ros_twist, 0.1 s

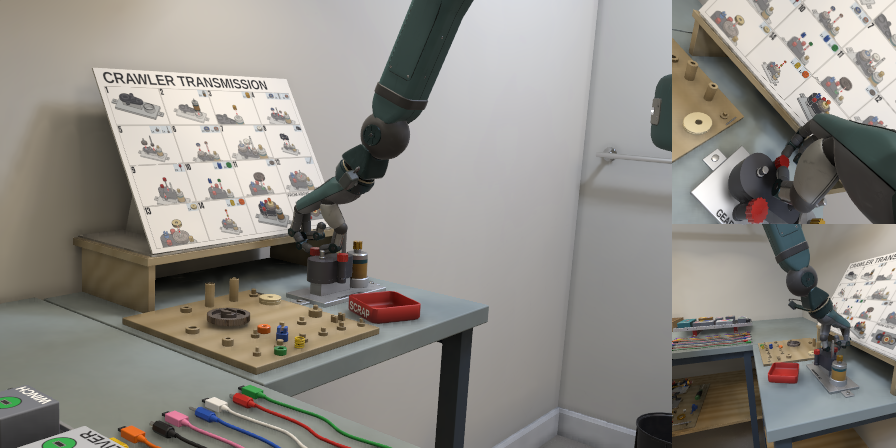R 655 -128 64, 0 -3 -100, 98 -19 1, 4, tips 13 33 107, 18 60 108, 7 44 70. Base. Camera 124 1036 336, 39 -91 -17, -92 -40 5

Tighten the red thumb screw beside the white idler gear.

twist: {linear: {x: 0.000, y: 0.000, z: 0.000}, angular: {x: 0.00, y: 0.00, z: 0.00}}
gripper: {position: 0.009}
thumb: {thumb_x: 0.000, thumb_y: -0.013, thumb_z: -0.001}
index: {index_x: 0.000, index_y: 0.017, index_z: 0.003}
middle: {middle_x: 0.000, middle_y: 0.000, middle_z: 0.000}
cmd_vel: {linear: {x: 0.000, y: 0.000}, angular: {z: 0.01}}
